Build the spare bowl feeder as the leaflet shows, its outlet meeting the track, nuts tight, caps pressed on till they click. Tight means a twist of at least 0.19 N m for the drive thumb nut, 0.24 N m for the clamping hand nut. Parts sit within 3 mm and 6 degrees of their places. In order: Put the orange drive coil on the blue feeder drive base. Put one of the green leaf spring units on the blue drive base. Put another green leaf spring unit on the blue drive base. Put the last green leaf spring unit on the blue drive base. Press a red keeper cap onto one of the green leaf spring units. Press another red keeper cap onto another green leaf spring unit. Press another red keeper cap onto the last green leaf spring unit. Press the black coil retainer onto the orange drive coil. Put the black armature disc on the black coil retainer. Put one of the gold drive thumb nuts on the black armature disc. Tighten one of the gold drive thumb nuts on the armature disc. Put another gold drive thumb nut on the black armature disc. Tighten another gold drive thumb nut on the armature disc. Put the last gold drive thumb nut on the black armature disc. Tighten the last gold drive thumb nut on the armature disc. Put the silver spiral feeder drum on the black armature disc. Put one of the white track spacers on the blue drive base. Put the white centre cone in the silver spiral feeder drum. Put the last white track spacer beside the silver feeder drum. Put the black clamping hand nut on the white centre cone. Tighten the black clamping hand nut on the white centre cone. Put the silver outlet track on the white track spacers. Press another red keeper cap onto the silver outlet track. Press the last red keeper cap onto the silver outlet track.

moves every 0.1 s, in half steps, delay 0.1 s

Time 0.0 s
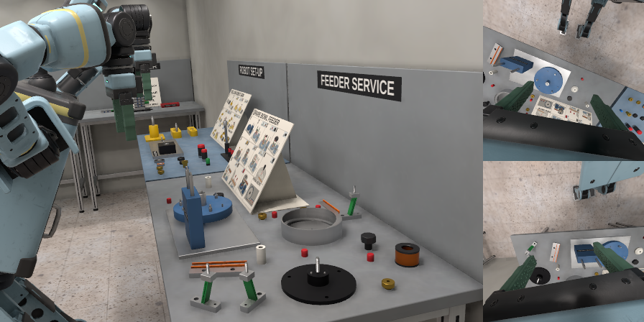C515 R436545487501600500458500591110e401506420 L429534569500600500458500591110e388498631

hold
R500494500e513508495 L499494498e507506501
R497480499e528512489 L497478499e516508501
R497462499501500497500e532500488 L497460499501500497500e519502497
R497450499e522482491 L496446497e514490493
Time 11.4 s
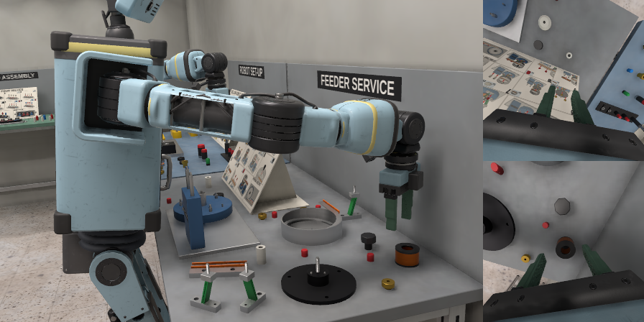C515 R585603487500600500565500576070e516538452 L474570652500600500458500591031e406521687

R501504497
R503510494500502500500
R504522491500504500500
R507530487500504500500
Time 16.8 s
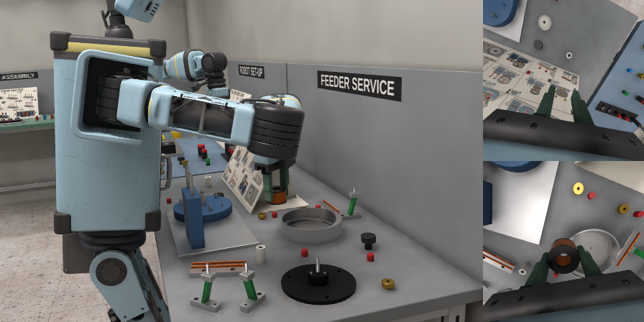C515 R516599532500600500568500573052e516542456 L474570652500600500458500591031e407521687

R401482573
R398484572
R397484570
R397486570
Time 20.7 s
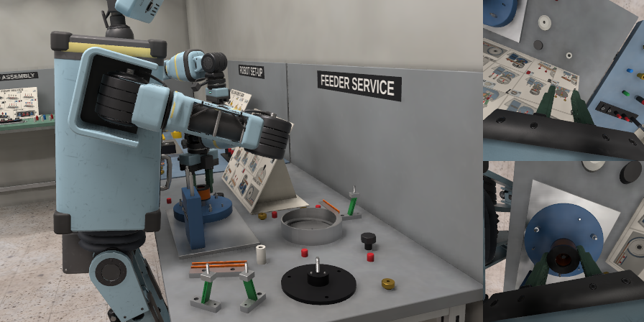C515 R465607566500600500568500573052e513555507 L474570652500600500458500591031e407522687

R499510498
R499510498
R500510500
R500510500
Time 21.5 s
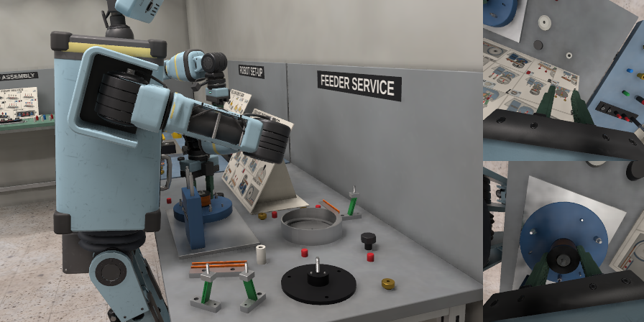C515 R465612566500600500568500573052e513557506 L474570652500600500458500591031e407522687

hold
R500500500500500500512
hold
hold
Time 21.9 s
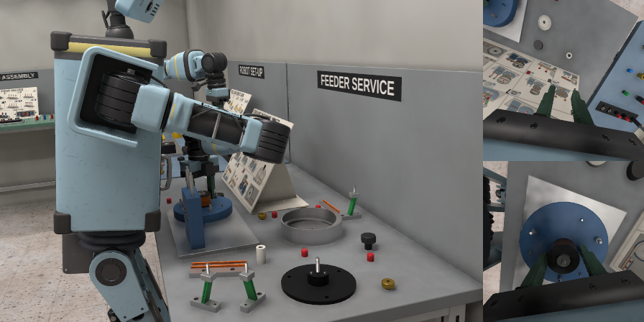C515 R465612566500600500568500573064e513557506 L474570652500600500458500591031e407522687

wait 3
R500498500
R500492500
R500480500
R500468500
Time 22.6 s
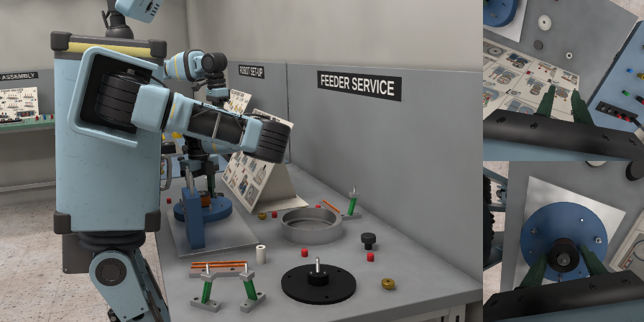C515 R465611566500600500568500573064e513557506 L474570652500600500458500591031e407522687

R509456500500498500500
R521450498500494500500
R545452494500490500472
R568464491500484500500
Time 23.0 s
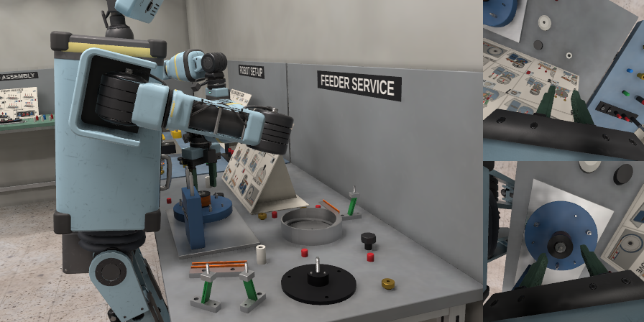C515 R468601566500600500566500575064e515552506 L474570652500600500458500591031e407522687

R593476487500478500500
R610484485500474500500
R619488485500472500500
R620488484500470500500
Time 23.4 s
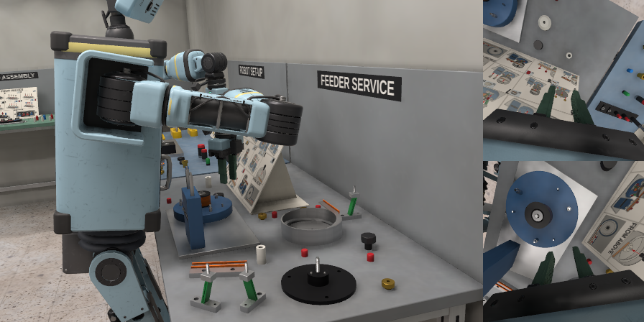C515 R489596564500600500552500585036e519544495 L474570652500600500458500591031e407522687

R622488483500470500500
R622488483500470500500
R620492484502470499500
R620494484502470499500
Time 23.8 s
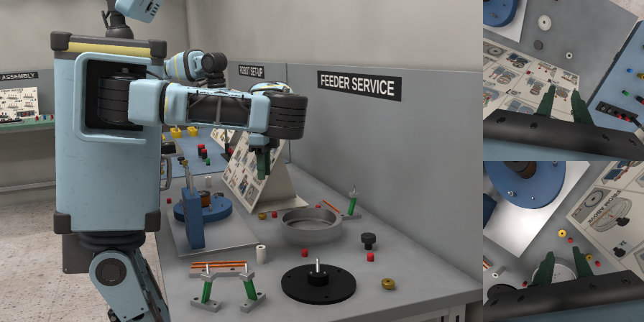C515 R515593560499600500532500595036e521539485 L474570652500600500458500591031e407522687

R620500484499470498500
R620506484499470498500
R619512485500470500500
R619516485502472499500
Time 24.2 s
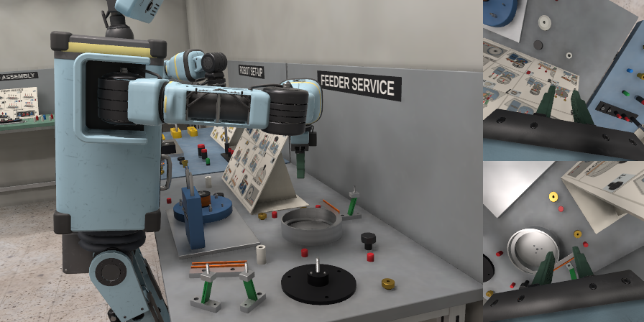C515 R541593557499600500511500599036e522536483 L474570652500600500458500591031e407522687

R616518484501472497500
R608520486499472498500
R594520489499476498500
R573520493501480497500
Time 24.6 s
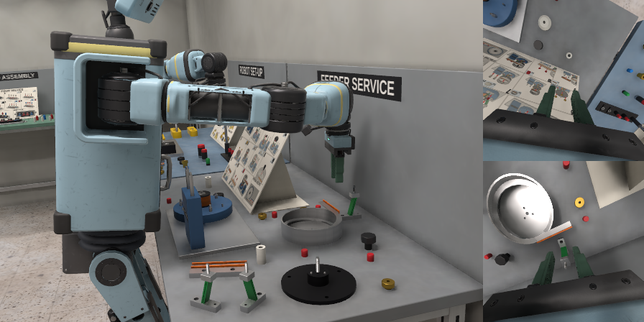C515 R565596554499600500491500600036e522537490 L474570651500600500458500591031e407522687

R551518493501486497500
R528512497
R510508502499498498500
hold
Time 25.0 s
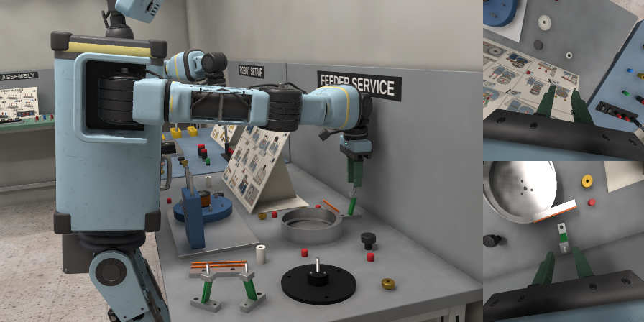C515 R575599553500600500483500599036e520537499 L474570652500600500458500591031e407522687

hold
hold
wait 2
R501506502500498500500
R501514502
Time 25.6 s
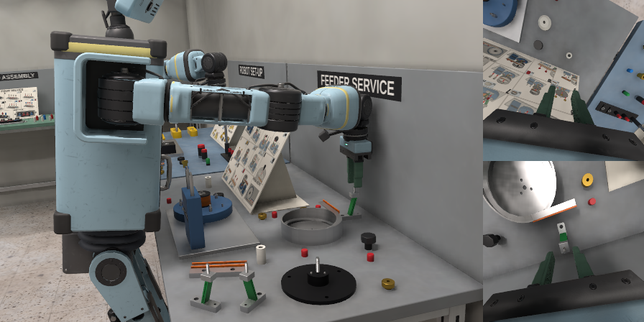C515 R575600553500600500483500599036e520538499 L474570652500600500458500591031e407522687

R501530502500498500500
R503542501500498500500
R501544502
R501538502
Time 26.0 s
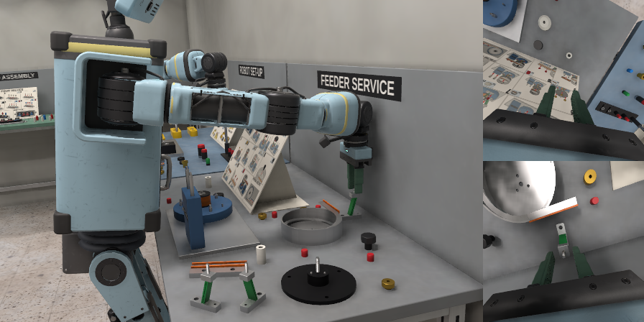C515 R575606554500600500481500598036e519541502 L474570652500600500458500591031e407522687

R500526500
R500514500
hold
R500502500
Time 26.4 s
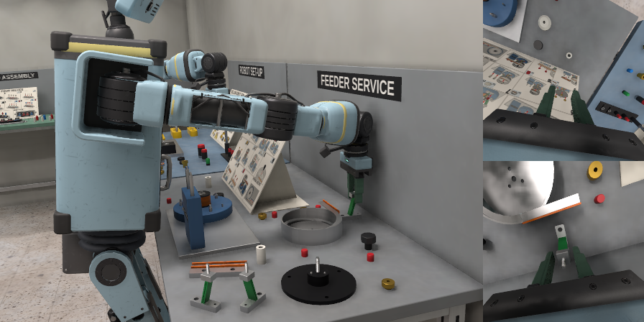C515 R575611554500600500481500598036e518543504 L474570652500600500458500591031e407522687

hold
R500500500500500500465
hold
hold
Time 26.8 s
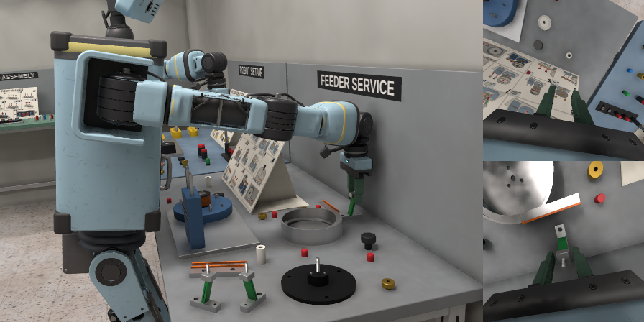C515 R575612554500600500481500598027e518544504 L474570652500600500458500591031e407522687

R500500500
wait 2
R500496500
R500488500
R498472501
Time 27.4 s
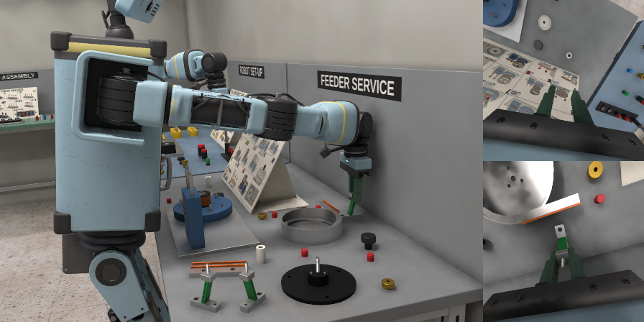C515 R575611554500600500481500598019e518543504 L474570652500600500458500591031e407522687

R494458501
R482444500500496500500
R465440503501492502500
R443442503501490502500
